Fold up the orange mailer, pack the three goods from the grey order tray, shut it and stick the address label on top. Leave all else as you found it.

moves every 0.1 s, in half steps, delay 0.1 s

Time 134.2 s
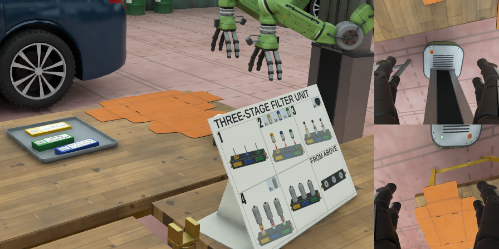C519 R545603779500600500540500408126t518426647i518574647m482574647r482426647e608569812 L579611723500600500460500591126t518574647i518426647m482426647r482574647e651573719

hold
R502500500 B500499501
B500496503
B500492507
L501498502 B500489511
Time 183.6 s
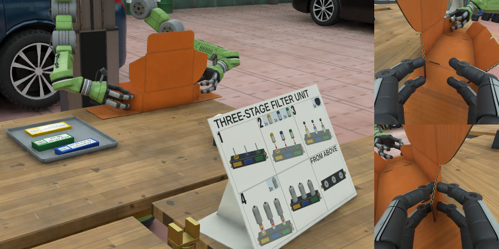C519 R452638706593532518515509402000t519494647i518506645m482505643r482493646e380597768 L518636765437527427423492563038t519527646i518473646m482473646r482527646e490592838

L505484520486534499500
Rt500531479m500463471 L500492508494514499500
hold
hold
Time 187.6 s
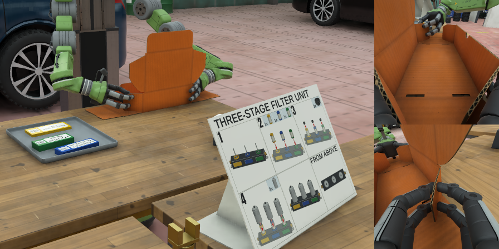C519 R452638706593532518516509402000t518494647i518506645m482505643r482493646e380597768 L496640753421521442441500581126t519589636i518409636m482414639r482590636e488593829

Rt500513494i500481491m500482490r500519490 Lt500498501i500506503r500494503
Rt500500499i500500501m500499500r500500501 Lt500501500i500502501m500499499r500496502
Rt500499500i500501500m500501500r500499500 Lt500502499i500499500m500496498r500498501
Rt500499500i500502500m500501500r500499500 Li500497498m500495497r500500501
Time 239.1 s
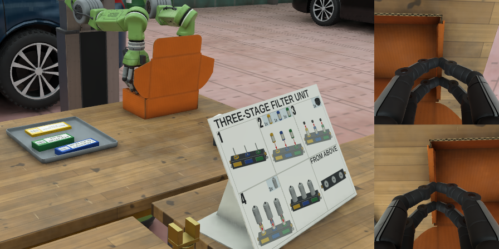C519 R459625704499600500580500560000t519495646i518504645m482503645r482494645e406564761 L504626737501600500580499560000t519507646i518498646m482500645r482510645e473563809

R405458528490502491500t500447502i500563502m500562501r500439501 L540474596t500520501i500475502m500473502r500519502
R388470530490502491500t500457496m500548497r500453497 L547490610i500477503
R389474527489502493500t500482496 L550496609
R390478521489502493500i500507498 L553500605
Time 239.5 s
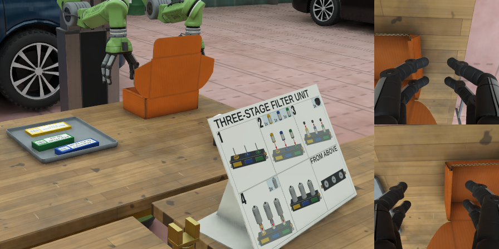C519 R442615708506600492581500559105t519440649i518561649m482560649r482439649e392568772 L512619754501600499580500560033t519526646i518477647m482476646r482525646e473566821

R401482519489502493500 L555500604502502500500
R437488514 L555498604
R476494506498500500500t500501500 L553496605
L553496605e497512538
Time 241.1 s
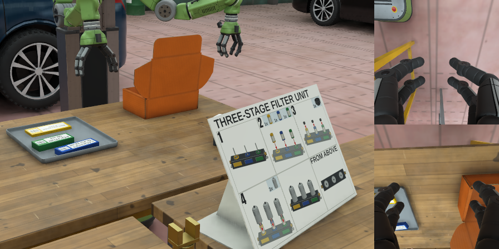C519 R422611711511598485581500558120t519432647i518567647m482567647r482432647e380572785 L556617843500600499581501558040t519528646i518472647m482472646r482528647e481571850

L548494600
L530496563
L509496523
hold
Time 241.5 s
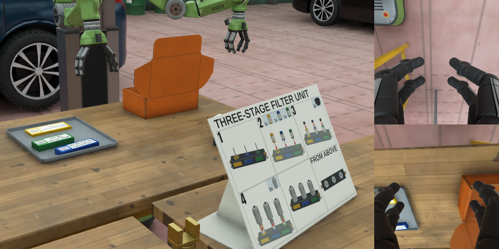C519 R422611711511598485581500558120t519432647i518567647m482567647r482432647e380572785 L566617862500600498581501558040t519528646i518472647m482472646r482528647e490569855

hold
hold
hold
L500500502
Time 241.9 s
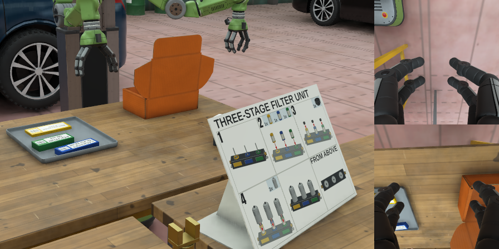C519 R422612711511598485581500558120t519432647i518567647m482567647r482432647e380572785 L566617863501600499581500558040t519528646i518472647m482472646r482528647e490569855

R498500500
hold
hold
hold
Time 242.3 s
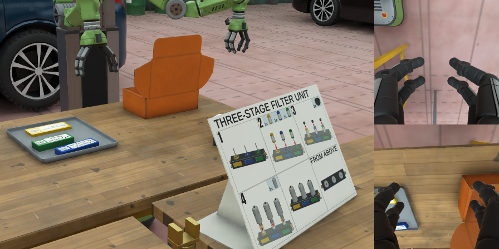C519 R422612711511598485581500558120t519432647i518567647m482567647r482432647e380572785 L566617863501600499581500558040t519528646i518472647m482472646r482528647e490569855

R513502497501500502500t500505500i500496500m500495500r500504500 L473498457t500496500i500505500m500505500r500495500
R528504494503500503500 L449498412
R535504492505498503500r500504500e512494484 L440496393t500496500i500505500r500495500e448514469
R535504490505498503500t500503500i500496500m500496500r500504500e524492469 L440496391t500496500i500505500m500504500r500495500e455510475
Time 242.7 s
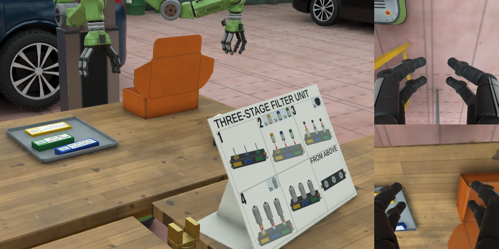C519 R426612710509599487581501558112t519437647i518564647m482563647r482436647e382571783 L560617851501600500581499558033t519524646i518476647m482476646r482524647e485570852

R535504490505500503500m500496500r500504500e526494467 L441498393t500496500i500505500m500504500r500495500e458502478
R537504492505500503500t500502500i500496500m500496500r500504500e526494469 L441498393500498502500t500496500i500505500m500504500r500495500e463498481
R536504494505498503500t500502500i500496500m500495500r500504500 L441498395t500496500i500505500m500504500r500495500e469500482
R536504494506498501500t500503500m500495500r500504500 L441498395t500496500i500505500m500504500r500495500
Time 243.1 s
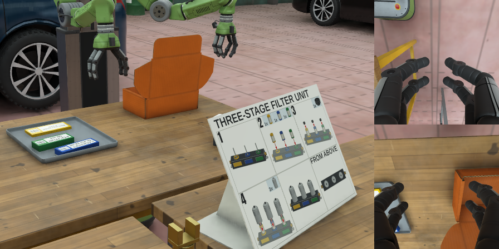C519 R435613708506599491581501559105t519439647i518560647m482559647r482440647e387569776 L548616827501600501581499559023t519520646i518481647m482480646r482519647e475571847

R537504492506498501500t500503500i500496500m500495500r500504500 L441498393t500496500i500505500m500504500r500495500
R537504492505498503500t500503500i500496500m500495500r500504500 L442498391t500496500i500505500m500504500r500495500
R535504492503500503500t500503500m500495500r500504500 L441498393t500496500i500505500m500504500r500495500
R534504494503500503500t500503500i500496500m500495500r500504500 L441498393498498501500t500496500i500505500m500504500r500495500
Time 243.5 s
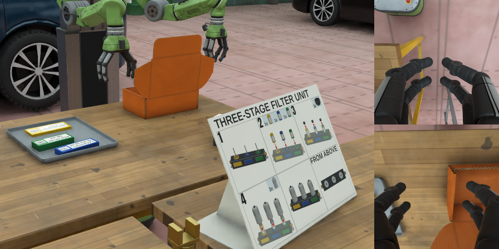C519 R443615707503600496580500560097t519443647i518556647m482553647r482445647e394567770 L536616805501600501581499559012t519515646i518487647m482484646r482513647e470570843

R534506494505498503500t500504500i500496500m500495500r500505500 L441498393t500496500i500505500m500504500r500495500
R536506494t500504500i500496500m500495500r500505500 L441498393t500496500i500505500m500504500r500495500
R532506495502500500500t500504500i500496500m500495500r500505500 L441498393t500496500i500505500m500505500r500495500
R526508496502500500500t500504500i500496500m500495500r500505500 L441496393t500496501i500505500m500505500r500495500
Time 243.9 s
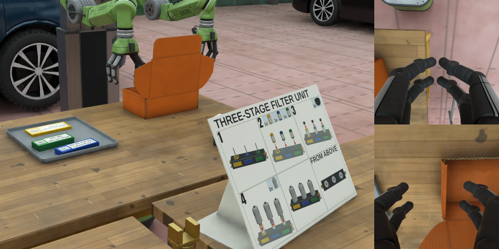C519 R451616705501600499580500561089t519447647i518552647m482547647r482450647e400564765 L524616782500600501580499560002t519510646i518492647m482489646r482508647e470568837

R523510497t500503500i500496500m500495500r500505500 L441496393t500496501m500505500r500497500
R521510497t500504500i500496500m500495500r500505500 L440498393498498500500t500496500m500505500
R517510498500500500500t500504500i500496500m500495500r500505500 L441498393t500491495i500514493m500513494r500486493
R516508500t500504500i500496500m500495500r500505500e508496494 L445498396t500495497i500508496m500507497r500493497e505486429
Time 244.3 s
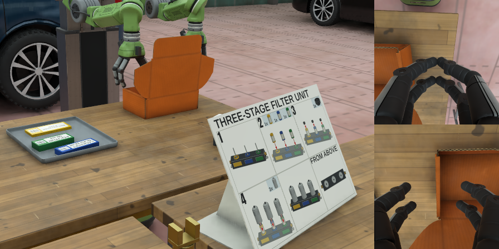C519 R456619704500600500579500561080t519452647i518547647m482542647r482456647e404563762 L512616759501600501580499560000t519507647i518494648m482492647r482506647e472565826

R515506499t500504500i500495500m500495500r500505500 L456510409498500501500
R510504500t500504500i500495500m500495500r500505500 L471522425
R508504500t500504500i500495500m500495500r500505500 L483520444t500496498i500506497
R508504502t500505500i500495500m500495500r500505500 L488512464m500505497r500494497
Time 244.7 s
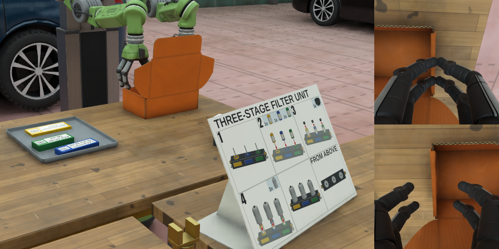C519 R459621704500600500580500561070t519457647i518542647m482536647r482461647e406562761 L504620740500600501580499560000t519507646i518495647m482493647r482505647e473562812

Rt500505500i500495500m500495500r500505500 L496504485t500497498
Rt500505500i500495500m500495500r500505500 L499500498m500505498
R500498502t500505500i500495500m500495500r500505500 L500498502i500505498r500495498
Rt500505500i500495500m500495500r500505500 Lm500505498
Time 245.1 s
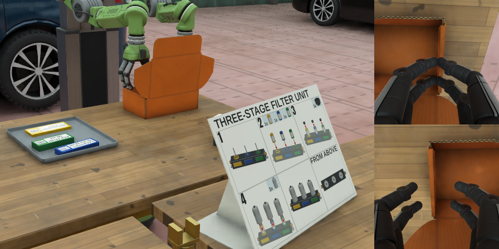C519 R460621704500600500579500561058t519462647i518537647m482531647r482466647e407562761 L503621737500600500580500560000t519507646i518495647m482492646r482505647e473561808

Rt500505500i500495500m500495500r500505500
Rt500505500i500495500m500495500r500505500
Rt500505500i500494500m500495500r500505500 Lr500496498
Rt500505500i500494500m500495500r500505500 Lt500497499
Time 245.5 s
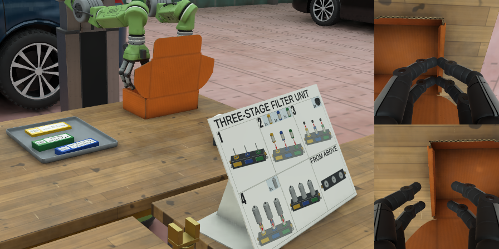C519 R460621704500600500579500561047t519468647i518531647m482525647r482472647e407562760 L503621737500600500580500560000t519507646i518495647m482492646r482505647e473561808

Rt500505500i500494500m500495500r500505500
Rt500505500i500494500m500495500r500505500 Lm500504498
Rt500505500i500494500m500495500r500505500 Li500504498
Rt500505500i500494500m500495500r500505500
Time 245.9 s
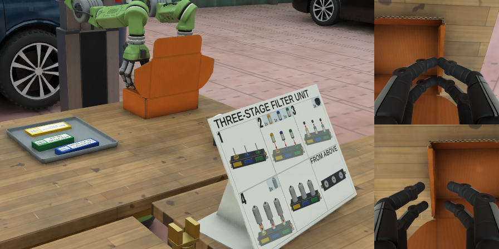C519 R460621704500600500579500561034t519475647i518524647m482520647r482478647e407562760 L503621737500600500580500560000t519507646i518495647m482493646r482505647e473561808

Rt500505500i500494500m500495500r500505500
Rt500505500i500494500m500495500r500505500 Lt500498499
Rt500505500i500494500m500495500r500505500
Rt500505500i500494500m500495500r500505500
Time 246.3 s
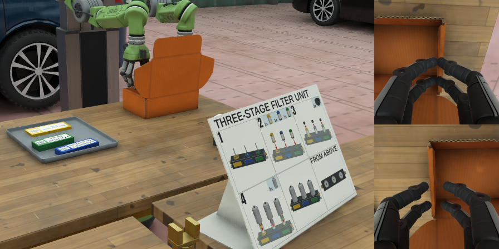C519 R460621704500600500579500561021t519481647i518517647m482514647r482483647e407562760 L503621737500600500580500560000t519507646i518495647m482492646r482505647e473561808

Rt500505500i500494500m500495500r500505500
Rt500505500i500494500m500495500r500506500
Rt500505500i500494500m500495500r500506500 Lm500504498r500496498
Rt500505500i500494500m500495500r500506500
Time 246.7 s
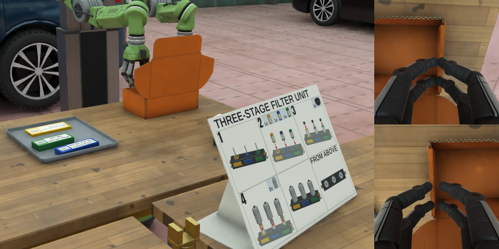C519 R460621704500600500579500561008t519487647i518511647m482508647r482489647e407562760 L503621737500600500580500560000t519508646i518495647m482492646r482505647e473561808

Rt500505500i500494500r500506500
R500502502t500505500 L500502502
R500510502t500505500 L500510502
R500516502t500507496i500488494m500488494r500513494 L500516502r500497498
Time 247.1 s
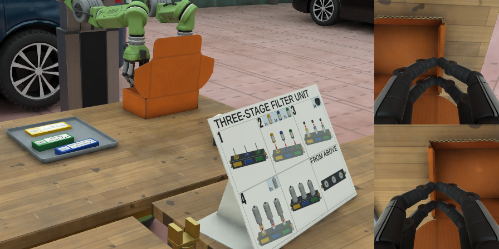C519 R460622704500600500579500561000t519492647i518506648m482507648r482493648e407562760 L503621737500600500580500560000t519508646i518495647m482492646r482505646e473562808

R500516502t500515492i500478487m500477487r500523487 L500518502
R500514502t500507496i500488494m500488494r500512494 L500514502
R499512504t500503499i500494497m500494497r500506497 L498512501
R500510502i500495498 L498510501
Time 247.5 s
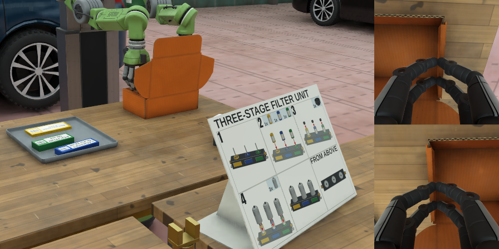C519 R460625704500600500579500561000t519494646i518505647m482506647r482495647e407563760 L503625737500600500580500560000t519508646i518495647m482493646r482506646e473563808

R498508501r500506497 L500510502
R498512501t499505497i500491495m500490495r500510495 L500512502t500488494i500517490m500517491r500483491
R498514501t500518489i500472482m500472482r500528482 L498514501t500477485i500533475m500533477r500467476
R500516502t500529480i500458466m500458466r500542466 L498514501t500470477i500543461m500542463r500458462
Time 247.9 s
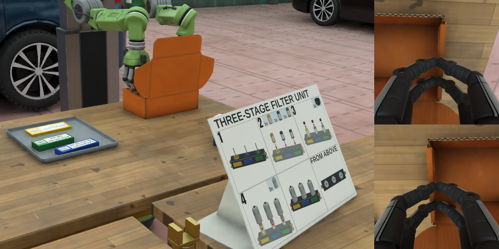C519 R460626704500600499579500561000t519494645i518505647m482506647r482494647e407563760 L503626737500600500580500560000t519506645i518495646m482494645r482505645e473563808

R500516502t500531477i500455460m500455460r500545460 L498516501t500470478r500458463
Rt499531478i500455461m500455461r500544461 Li500542463m500541465
Rt499530479r500544462 Lt499507503i500497502m500495503r500505503
R501514504 Lt499504504i500499502m500499503r500502503
